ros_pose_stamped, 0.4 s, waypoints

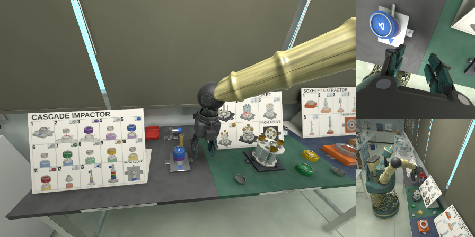R 503 -39 114, 1 1 -100, 23 -97 -1, 58. Base. Camera 140 12 471, 85 12 -51, 14 -99 0
pose: {position: {x: 0.5032, y: -0.0394, z: 0.1142}, orientation: {x: -0.993, y: -0.114, z: -0.004, w: 0.005}}
gripper: {position: 0.0583}
base: {forward: 0.0000, left: 0.0000, turn_left: 0.000}

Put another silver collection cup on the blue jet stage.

pose: {position: {x: 0.4672, y: -0.1898, z: 0.0892}, orientation: {x: -0.993, y: -0.114, z: -0.001, w: 0.001}}
